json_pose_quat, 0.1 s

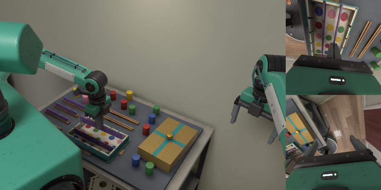R 646 -302 315, 0 0 -100, 0 -100 0, 110. L 478 223 88, 1 -5 -100, 97 22 0, 2. Base. Camera -39 -472 858, 61 55 -58, 70 -72 5
{"right": {"position": [0.646, -0.302, 0.315], "rotation": [0.000, 1.000, 0.000, -0.001], "gripper": 0.110}, "left": {"position": [0.478, 0.223, 0.088], "rotation": [0.019, 0.623, 0.782, -0.017], "gripper": 0.002}, "base": [0.000, 0.000, 0.000]}

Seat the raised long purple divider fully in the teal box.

{"right": {"position": [0.646, -0.301, 0.315], "rotation": [0.001, 1.000, 0.000, -0.001]}, "left": {"position": [0.478, 0.224, 0.079], "gripper": 0.000}}
